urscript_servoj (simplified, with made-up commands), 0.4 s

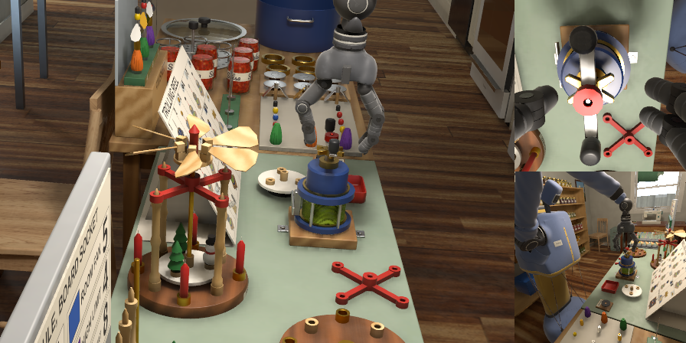R joints 139 9 -121 109 -54 38 8, 648 89 207, 1 0 -100, -100 -3 -1, 80, tips 0 -52 176, 15 51 178, -15 50 178. Torso joints 505. Base. Camera 643 1600 807, 9 -91 -41, -99 -13 7
servoj([2.4229, 0.1530, -2.1048, 1.8974, -0.9359, 0.6676, 0.1355])
rq_move(121)
set_thumb([0.000, -0.052, 0.176])
set_index([0.015, 0.051, 0.178])
set_middle([-0.015, 0.050, 0.178])
set_torso([0.505])
set_base([0.000, 0.000, 0.0000])

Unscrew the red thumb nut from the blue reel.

servoj([2.4104, 0.1605, -2.0655, 1.8941, -0.9799, 0.6695, 0.4190])
set_thumb([0.000, -0.052, 0.177])
set_middle([-0.015, 0.051, 0.178])
